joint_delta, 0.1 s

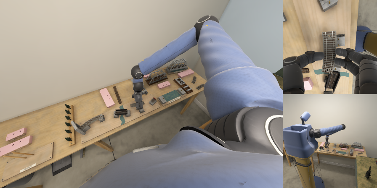R joints 95 37 -125 123 -58 -13 -5, 568 -162 82, 0 5 -100, -100 8 0, 28, tips 0 -27 159, 15 23 160, -15 23 160. Torso joints 914. Base. Head -21 52. Camera 128 -33 836, 57 -22 -79, -36 -93 0

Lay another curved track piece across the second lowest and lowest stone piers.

R499497501501499498505485t500509496i500493497m500493497 B500500500 E500500
